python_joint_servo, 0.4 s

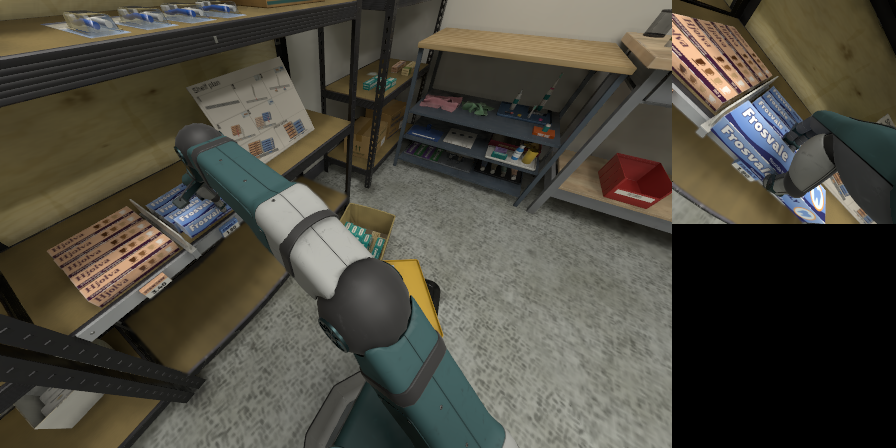R joints -81 42 48 51 -14, 167 721 727, 15 3 -99, -3 100 3, 41, tips 15 19 124, 21 74 125, 4 75 125. Torso joints 179. Base. Head 35 49. Camera 4 219 1128, 54 38 -75, 58 -81 0
arm.servo_j([-1.414, 0.728, 0.832, 0.890, -0.237])
arm.gripper.move(0.041)
arm.move_thumb(0.015, 0.019, 0.124)
arm.move_index(0.021, 0.074, 0.125)
arm.move_middle(0.004, 0.075, 0.125)
torso.move(0.179)
base.move(0.000, 0.000, 0.000)
head.move(0.618, 0.849)

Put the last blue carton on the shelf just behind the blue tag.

arm.servo_j([-1.417, 0.854, 0.765, 0.816, -0.282])
arm.gripper.move(0.026)
arm.move_thumb(0.016, 0.031, 0.122)
arm.move_index(0.020, 0.066, 0.123)
arm.move_middle(0.004, 0.070, 0.124)
head.move(0.617, 0.849)
